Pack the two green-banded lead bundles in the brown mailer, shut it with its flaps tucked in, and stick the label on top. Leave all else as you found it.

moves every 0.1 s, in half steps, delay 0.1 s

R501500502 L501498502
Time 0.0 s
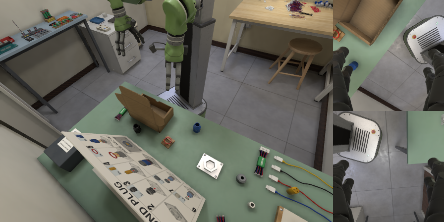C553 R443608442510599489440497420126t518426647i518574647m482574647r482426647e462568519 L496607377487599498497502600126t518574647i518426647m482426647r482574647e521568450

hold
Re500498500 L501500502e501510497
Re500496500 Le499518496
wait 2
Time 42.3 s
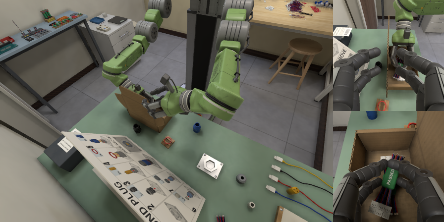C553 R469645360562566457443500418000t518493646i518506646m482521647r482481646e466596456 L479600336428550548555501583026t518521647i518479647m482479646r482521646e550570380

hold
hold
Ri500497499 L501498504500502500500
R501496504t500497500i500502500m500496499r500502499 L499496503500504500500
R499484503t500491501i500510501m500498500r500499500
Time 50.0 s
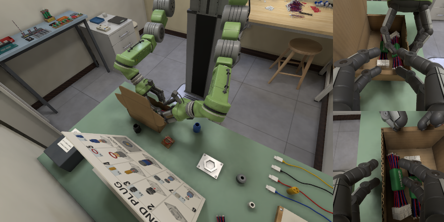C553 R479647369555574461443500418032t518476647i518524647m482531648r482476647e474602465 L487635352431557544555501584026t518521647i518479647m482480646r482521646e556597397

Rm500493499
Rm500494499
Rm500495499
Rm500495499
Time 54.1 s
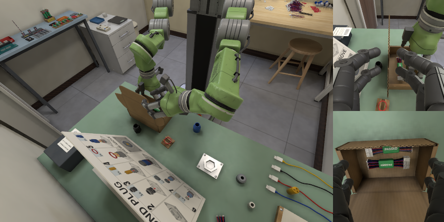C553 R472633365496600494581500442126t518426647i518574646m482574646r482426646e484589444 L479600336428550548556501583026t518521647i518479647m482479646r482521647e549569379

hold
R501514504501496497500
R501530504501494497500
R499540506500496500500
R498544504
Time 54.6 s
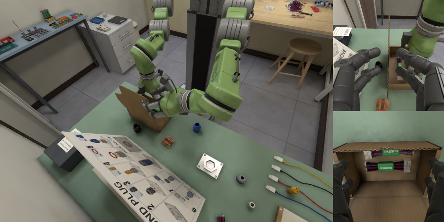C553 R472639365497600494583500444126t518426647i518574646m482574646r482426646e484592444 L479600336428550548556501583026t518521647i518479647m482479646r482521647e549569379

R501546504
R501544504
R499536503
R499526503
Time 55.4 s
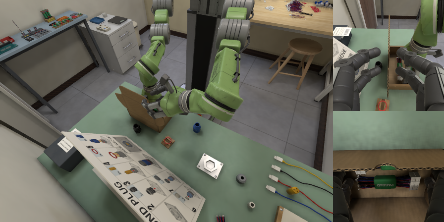C553 R472653365496600494583500445126t518426647i518574646m482574646r482426646e484596446 L479600336428550548556501583026t518521647i518479647m482479646r482521647e549569379

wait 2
Rt500506500i500494500m500494500r500506500
Rt500511500i500488500m500488500r500512500
Rt500511500i500488500m500488500r500512500
Rt500502501i500496502m500495502r500505502
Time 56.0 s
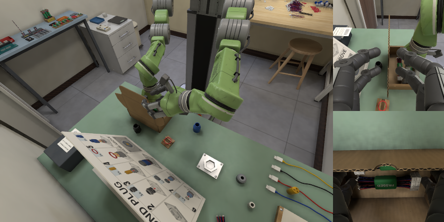C553 R472652365496600494583500444115t518435647i518565646m482565646r482435646e484596446 L479600336428550548556501583026t518521647i518479647m482479646r482521647e549569379

Rt500505502i500491503m500491503r500509503
Rt500508503i500486504m500486504r500514504
Rt500508502
Ri500488502
R499500503
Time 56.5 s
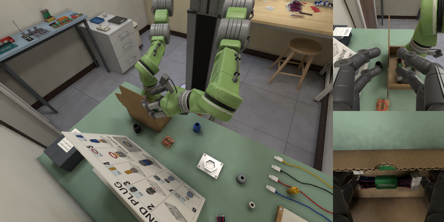C553 R472652365496600494583500444113t518435648i518564648m482564648r482436648e484596446 L479600336428550548556501583026t518521647i518479647m482479646r482521647e549569379

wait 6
R498498501
R496498498
R491498494
R489498491
R489498491
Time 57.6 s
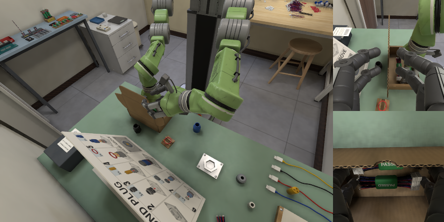C553 R471652364496600494583500444113t518435648i518564648m482564648r482436648e483594444 L479600336428550548556501583026t518521647i518479647m482479646r482521647e549569379

R493498493
R496500498
hold
R499500503
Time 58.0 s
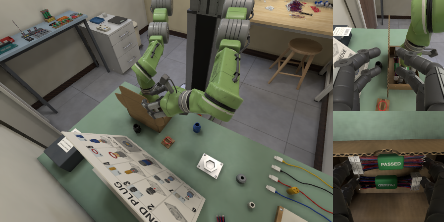C553 R469652362496600494583500444114t518435648i518564648m482564648r482436648e483593443 L479600336428550548556501583026t518521647i518479647m482479646r482521647e549569379

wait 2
Rt500504500i500494501m500494501r500506501
Rt500501500i500500501m500500501r500500501
Rt500499500i500501500m500501500r500499500
Rt500498500i500501500m500501500r500499500
Rt500498500i500501500m500502500r500498500
Rt500497500i500503500m500503500r500497500
Rt500497500
Ri500502500m500502500r500498500
Rt500498500i500502500r500498500
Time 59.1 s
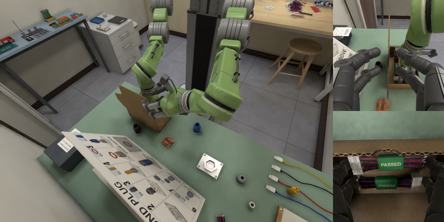C553 R469653362496600494583500444125t518429647i518570648m482570647r482430647e483593443 L479600336428550548556501583026t518521647i518479647m482479646r482521647e549569379

Ri500502499m500501499r500498499
R499492503m500501499
R499482503
R501468504
R501454504m500501500
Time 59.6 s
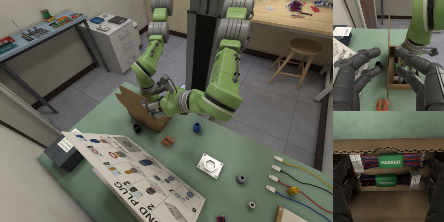C553 R469649362496600494583500444126t518428647i518571647m482571647r482429647e483592443 L479600336428550548556501583026t518521647i518479647m482479646r482521647e549569379

R501444504t500500499
R501438504
R501446504
R501458504
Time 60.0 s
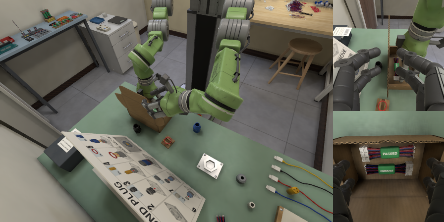C553 R470636362496600494583500444126t518428646i518571647m482572647r482429647e483588442 L479600336428550548556501583026t518521647i518479647m482479646r482521647e549569379

R499474506
hold
R499496503
hold
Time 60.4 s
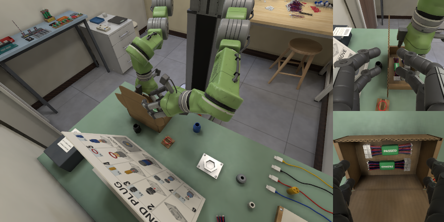C553 R469634363496600494583500444126t518428646i518571647m482572647r482429647e483587442 L479600336428550548556501583026t518521647i518479647m482479646r482521647e549569379

hold
R498490508501504494500t500507500i500495500m500494500r500506500
R496480515502512489500t500512500i500489500m500489500r500511500
R494470523503520483500t500512500i500488500m500488500r500512500e481492501 Le498494497
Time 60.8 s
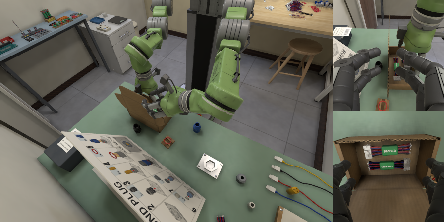C553 R469632364500600495581497441115t518435646i518566647m482566647r482435647e482586442 L479600336428550548556501583026t518521647i518479647m482479646r482521647e549569379

R492462527505524479500t500509500i500489500m500489500r500511500
R489458530505528475500t500505500i500489500m500489500r500511500
R486456529505528475500t500504500i500489500m500489500r500512500
R482458527505528475500t500505500i500489500m500489500r500512500
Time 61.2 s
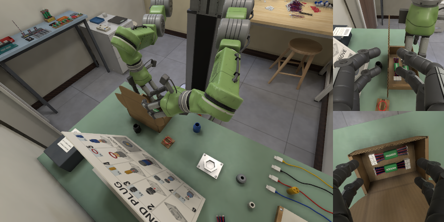C553 R468623369516599496566487426091t518444647i518552647m482552647r482449647e476582444 L479600336428550548556501583026t518521647i518479647m482479646r482521647e549568379

R479460526506530474500t500507500i500489500m500489500r500512500
R474460525506530474500t500508500i500489500m500488500r500512500
R470462523506528474500t500509500i500488500m500488500r500512500
R467464523505528475500t500509500i500488500m500488500r500512500
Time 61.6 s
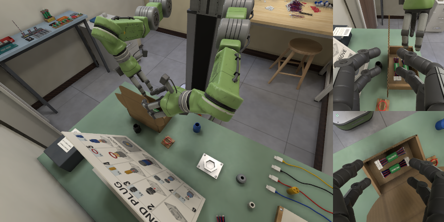C553 R463615374534594495545479413069t518454647i518539647m482538647r482463647e469574447 L479600336428550548556501583026t518521647i518479647m482479646r482521647e550568379

R464464522505528475500t500509500i500488500m500488500r500512500
R464464522505528475500t500510500i500488500m500488500r500512500
R463464521505528475500t500512500i500493500m500493500r500506500
R462466519506528474500t500512500i500494500m500494500r500506500
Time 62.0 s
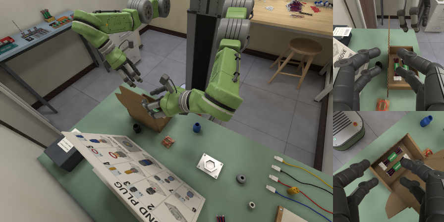C553 R455607378549586489521476405043t518466647i518525647m482525647r482476647e461568451 L479600336428550548556501583026t518521647i518479647m482479646r482521647e550568379

R463466516505530475500t500512500i500496500m500496500
R465468512505530475500t500502500i500494499m500495499r500506499e464486511 Le498494497
R466472507505528475500t500504499i500489497m500489497r500510497
R462476497505528475500t500503500i500499500m500499500r500499500
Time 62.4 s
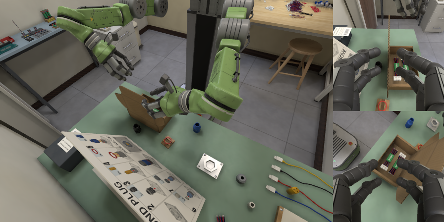C553 R447600379561576480495479402028t518475646i518519646m482519646r482482646e454563454 L479600336428550548556501583026t518521647i518479647m482479646r482521647e550568379

R462482490505528475500t500505499i500497499m500497499r500502499
R465486481505530475500t500501500i500505501m500505501r500495501
R471490472503530476500t500501501r500497501
R482498466503528476500t500500501
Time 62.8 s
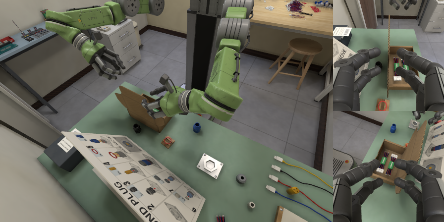C553 R440597374569565468470486406025t518478646i518519646m482520646r482481646e447561453 L479600336428550548556501583026t518521647i518479647m482479646r482521647e550568379

R494506463503528476500
R504510461503530476500
R510512462504528478500
R510512472503520483500
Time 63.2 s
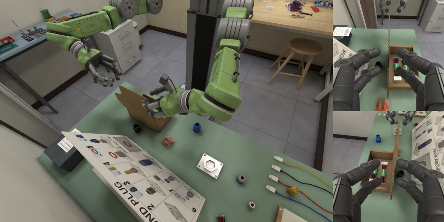C553 R439599365572553456450497414026t518479647i518521646m482521646r482479647e445564452 L479600336428550548556501583026t518521647i518479647m482479646r482521647e550568379

R507506483500514490500
R505502494499508496500
R504500499
hold
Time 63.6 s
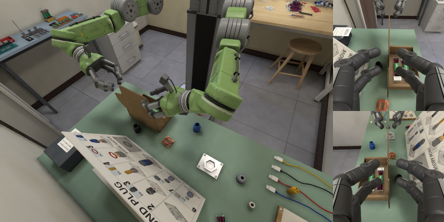C553 R440600362572550451444500417026t518479647i518521646m482521646r482479647e446566452 L479600336428550548556501583026t518521647i518479647m482479646r482521647e550568379

hold
R511504498t500503500i500498501m500498501r500503500e503512493 L492504510t500497500i500504500m500502501r500497500e499496498
R520512491t500506500i500496501m500496501r500505500e503510493 L483512517t500495500i500506500m500504501r500494500e489512505
R527516486i500495500m500495500r500505500e510524490 L476516521t500495500i500506500m500505500e492510503
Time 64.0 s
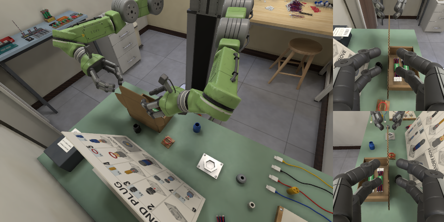C553 R442601361572550451444500417022t518482647i518520647m482520647r482481647e447568451 L477601337428550548556501583021t518518647i518482647m482480647r482519647e549569380

R529514485t500506500i500494500m500494500r500505500 L476516521t500495500i500506500m500506500r500494500
R527512486t500506500i500494500m500494500r500505500 L476512519501500502500t500495500i500506500m500506500r500494500
R522510490499502498500t500506500i500494500m500494500r500505500 L483512517t500495500i500506500m500506500r500494500
R514506495t500506500i500494500m500494500r500505500 L491506511t500495500i500506500m500506500r500494500
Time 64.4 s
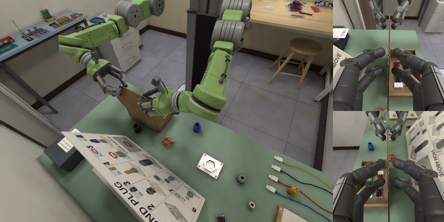C553 R448604357572550451444500417008t518489647i518513647m482513647r482487647e449572450 L472604340428550549556500583007t518512647i518489647m482487647r482512647e546572382

Rt500506500i500494500m500494500r500505500 Lt500495500i500506500m500506500r500494500
Rt500505500i500494500m500494500r500505500 Lt500495500i500506500m500506500r500494500
Rt500500499i500494500m500494500r500505500 Lt500499500i500503499m500503499r500497499
Rt500506497i500492496m500492496r500507497 Lt500491495i500516491m500514492r500485492
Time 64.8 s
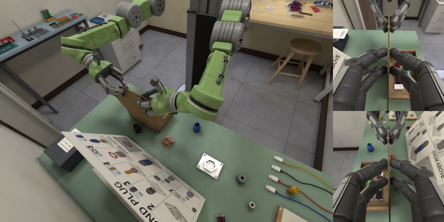C553 R448605357572549451443500418000t518492648i518509648m482508648r482492647e450572450 L472605341428550549556500583000t518508647i518492648m482492648r482508648e546572382

R502500503t500516491i500479488m500480488r500519489 Lt500482489i500528482m500526484r500473483
R502504503t500525486i500469480m500470480r500530480 L501502504t500476485i500534476m500533478r500466476
R501506504t500526485i500467478m500467478r500532479 L502504503t500478486i500533478m500531479r500467478
R499508506i500467478 L503506505
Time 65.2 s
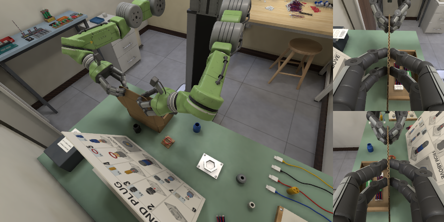C553 R448605357572549450443499418000t519494646i518507647m482507646r482494646e450573450 L471605341428549549556501583000t518506646i518494646m482494646r482506646e546572382

R499510506501500502500 L504508502497500499500m500531480
R502510506495500506500t500524486e498500497 L505510504491500504500t500479487e506530508
R503510508486500512500e514530520 L507510507485500510500e507528507
R504512512478500518500e510530515 L510510510479500515500e516556530
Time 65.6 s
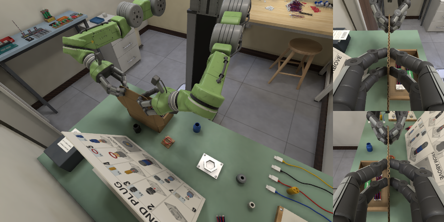C553 R449605357570549448444492418000t519494646i518507647m482506646r482494646e451575452 L472605341426549546556508582000t519506645i518494646m482494646r482506646e547576384

R505512514473500521500e525556536 L509512513471500518500e510546518
R507514514470502520500e515544521 L509512513469500519500e522566538
R506514513470500520500e526558538 L509514513470498520500e513546523
R506516513472502522500 L508514512469500522500
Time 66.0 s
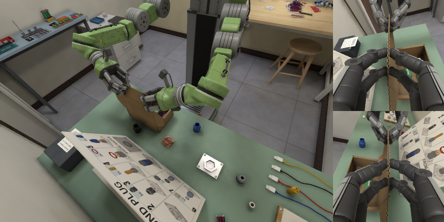C553 R450606359562546437447466422000t519495646i518507647m482506646r482494646e457586460 L473606343419547535553534578000t519506645i518493646m482494646r482506646e551588393

R505514511472502522500 L510514510468500520500
R505514511472500519500 L508514509469500519500
R502514511475500517500 L506514508475500517500
R500512507486500512500 L503512505485500510500
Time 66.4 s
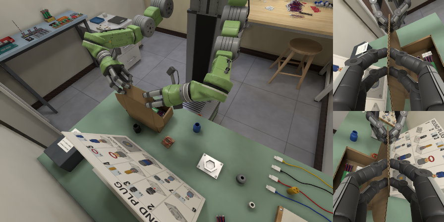C553 R451607361556540427453443432000t519495646i518507647m482506646r482494646e462595467 L474607345412541525545557568000t519506645i518493646m482494646r482506646e555596400

R499510503496500505500
hold
hold
R499510503495500503500 L504510502494500502500
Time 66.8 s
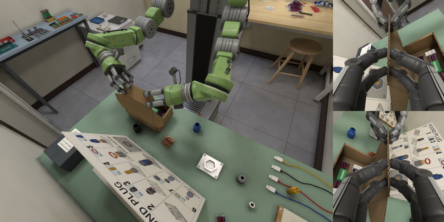C553 R451607361555540426454440434000t519495646i518507647m482506646r482494646e462596468 L474607345411539524544559567000t519506645i518493646m482494646r482506646e556597401

R500512507490500507500 L505510504487500506500
R501514509483502514500 L505512507481500511500
R503514508476502519500 L506514508475500517500
R501516509474500518500 L507516507472500519500
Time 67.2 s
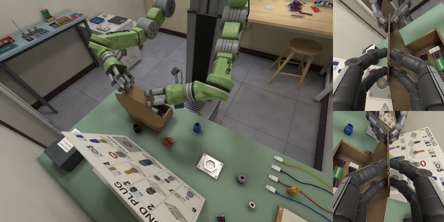C553 R452608362551534421460428443000t519495646i518507647m482507646r482494646e465601472 L475608346408534519538572558000t519506645i518493646m482493646r482506646e558602405

R501516509472500519500 L507516507469500519500
R503518508472502522500 L505518507469500519500
R502518506472502522500 L505518507469500519500
R500518507470500520500 L506518505469500519500
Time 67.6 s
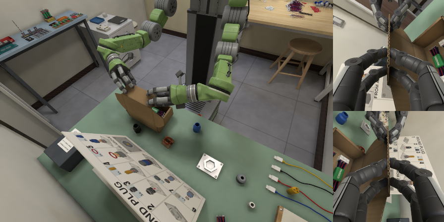C553 R453610363547524415473412461000t519495646i518507647m482507646r482494646e469607477 L475609347404524512526588540000t519506645i518493646m482493646r482506646e560608411

R500518507470500520500 L505518507470500520500
R501518504472502519500 L503518505470500520500
R501518504472502519500 L504518502470500520500
R498518504470502520500i500466477r500530481 L504518502469498519500
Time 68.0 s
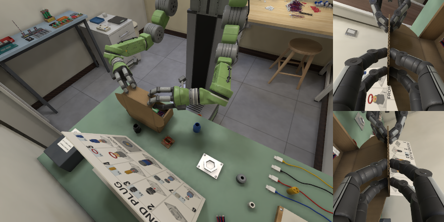C553 R453612364544509411489402485000t519495646i518507647m482507646r482494646e472611480 L476612348401509508510598516000t519506645i518493646m482493646r482506646e562612415

R498518504470502520500 L502518503469498519500
R498516504472502519500 L502518503472500519500
R497516502475500517500 L503516501475500517500
R498514501482500513500 L503514501479500512500
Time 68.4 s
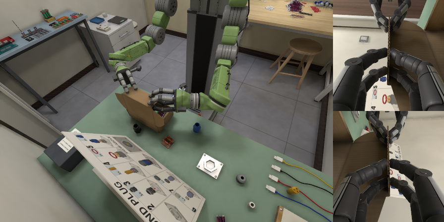C553 R453614364544498410502400503000t519495646i518507647m482507646r482494646e473614481 L476613348400498507497600497000t519506645i518493646m482493646r482506646e563614416

R498510501488502508500 L501512502487500506500
R499504503503502498500 L501506502503500498500
R499498503518500487500 L502500503518500487500
R498494504526500482500 L502494503526498482500
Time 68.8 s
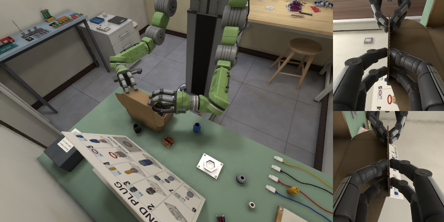C553 R453614364544498410502400503000t519494646i518507646m482507646r482495646e473614481 L476614348400498508498600498000t518506645i518493646m482493646r482505646e563614416

R499492506531502478500 L502492503530498480500
R501490504533502477500 L505492504531500478500
R501490504533500477500 L504490502532500476500
R501490504531500478500 L502490503532500476500
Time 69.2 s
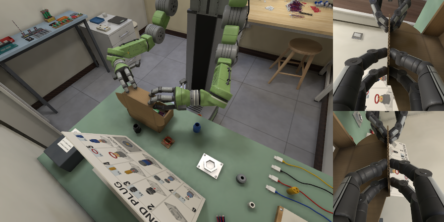C553 R454611364544512411486403480000t519494646i518507646m482507646r482494646e472612481 L476611349401512508513597520000t519506645i518493646m482493646r482506646e563612416

R501490504531500478500 L503490505531500478500
R502488506530500480500 L506490505530500480500
R500490507528502481500 L503490505526500482500
R499492506518502487500 L503494505516500489500
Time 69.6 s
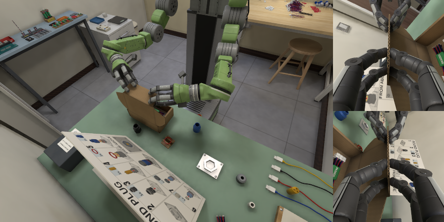C553 R454609365547524415472412460000t519494646i518507646m482507646r482494646e471608479 L477609349404524512527588540000t519506645i518493646m482493646r482506646e562609414

L504496502
R499498503
hold
Rt499518490i500473484m500474485r500523487 Lt500484491i500526484m500525485r500475485
Rt500506497i500490496m500490496r500508496 Lt500495498i500510496m500509496r500491496
Rt500499500i500501500m500501500r500499500 Lt500501500i500499500m500499500r500501500
Rt500499500m500501500r500499500 Lt500501500i500499500m500499500r500501500
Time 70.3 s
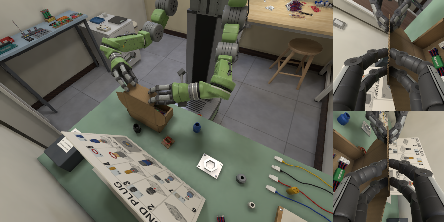C553 R454609365547525416471414458000t519492647i518508647m482509647r482492646e471607479 L477609349404525513528586543000t519508646i518492647m482491646r482508647e561609413

Rt500499500i500502500m500502500r500499500 Lt500501500i500499500m500499500r500501500
Rt500498499i500502499m500501499r500498499 Lt500502499i500499499m500499499r500502499
Rt500495499i500505499m500505499r500495499 Lt500506499i500494499m500495499r500507499
Rt500489500i500511499m500511499r500489500 Lt500512500i500487499m500487499r500512500
Rt500489501i500510500m500511500r500489501 Lt500510501i500489500m500489500
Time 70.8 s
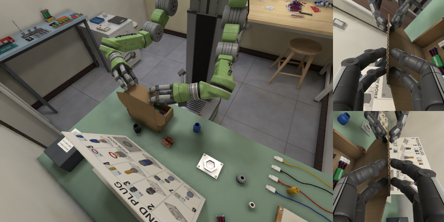C553 R454609365547525415470414458011t518487646i518514646m482514646r482487646e471607479 L477609349404525513528586542013t519514645i518486646m482486646r482514646e562609413

Lm500493501
Rt500497500 Lt500502501
Rm500501500r500498500
R499498506 L504498502r500501500
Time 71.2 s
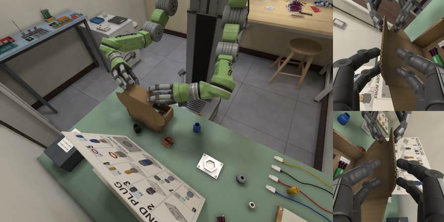C553 R454609365547525415470414458026t518479647i518521646m482521646r482480647e471607479 L477609349404525513528586542026t519520646i518479646m482479647r482520646e562609413

R494492519503500498500 L518492502503500498500
R485486535508500494500 L537486501508500494500
R474480550513500491500 L555480496515498490500i500501500
R464478554519502485500 L566480491521496488500
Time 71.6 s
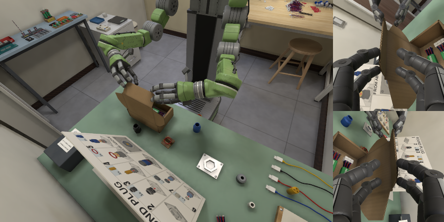C553 R451607372548528417467418453026t518479647i518521646m482521646r482479646e470607481 L485607349405528514531582548026t519521647i518479646m482479647r482521646e564608413

R463488538524508481500 L556492486526492485500
R465502517524512479500 L537506484529488485500
R466508504526514477500 L525514483530486484500
R467512498526516477500 L520518484530486484500
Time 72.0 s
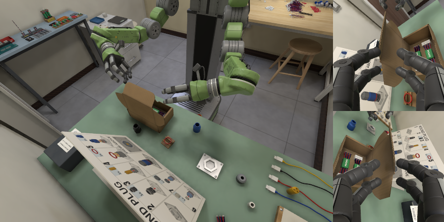C553 R443607377546536419451434443026t518479647i518521646m482521646r482479646e466603481 L494608345407536513535566566025t519521647i518479646m482479647r482521646e566605410

R469512497524516479500 L516518484529486485500
R471512500524516479500 L513518484529484485500
R473512499525516480500 L509518482529484485500
R476516500525516480500 L505518479529484485500
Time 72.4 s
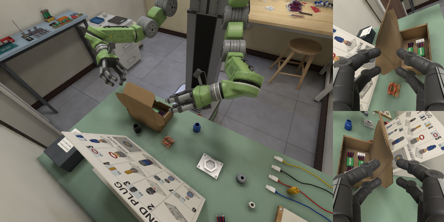C553 R436610376543543421435455439026t518479647i518521646m482521646r482479646e463600478 L497612341411543511532546583025t519521647i518479646m482479647r482521646e567603408

R477518499524516479500 L501520480529484485500
R480520499524516479500 L498520480529484485500
R484522501522516480500 L495520479529484485500
R488526501522516480500 L495520479527484483500
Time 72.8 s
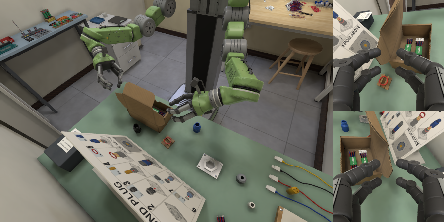C553 R431615375542551425422477442026t518479647i518521646m482521646r482479646e460597476 L497617336414550512526522594025t519521647i518479646m482479647r482521646e565599403

R493528500522516480500 L495518479526484485500
R496526501522514482500 L496516481523486487500
R498520501517510486500 L497512485518490490500
R499514503510506490500 L497508492513492494500
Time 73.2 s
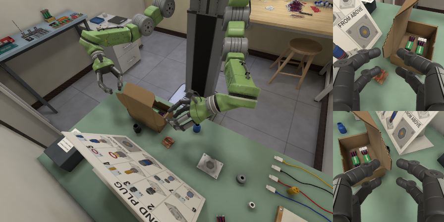C553 R430621375542556429415497448026t518479647i518521646m482521646r482479646e459595474 L496621331418556513518503598025t519521647i518479646m482479647r482521646e563595398

R499506503505504497500 L499502498
hold
R501498502500500500500
R501498502 L501498502
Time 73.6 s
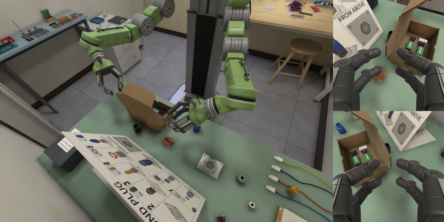C553 R430622375542557429414500449026t518479647i518521646m482521646r482479646e458595474 L495622331419557513516500599025t519521647i518479646m482479647r482521646e563595398

R503498501t500503500i500498500m500498500r500502500 L498500501t500497500i500502500m500503500r500498500
R510502490t500505500i500495500m500496500r500505500 L486502505t500495500i500504500m500505500r500495500
R517506479t500505500 L472504509t500495500i500504500m500505500
R519506475t500505500i500495500m500496500r500505500 L466506511502500499500t500495500i500504500m500505500r500495500
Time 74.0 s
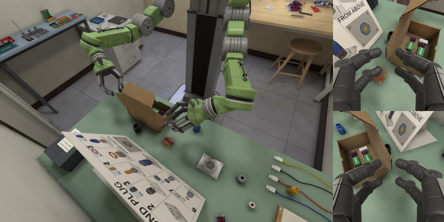C553 R432623373542557430414500449018t518484647i518517646m482518646r482483647e459595472 L492622331419557513516500599018t519516647i518482646m482483647r482517647e562595398

R520506476t500505500i500495500m500496500r500505500 L468506510t500495500i500504500m500505500r500495500
R513504486t500505500i500495500m500496500r500505500 L483504507t500495500i500504500m500505500r500495500
Rt500505500i500495500m500496500r500505500 Lt500495500i500504500m500505500r500495500
Rt500505500i500495500m500496500r500505500 Lt500495500i500505500m500505500r500495500
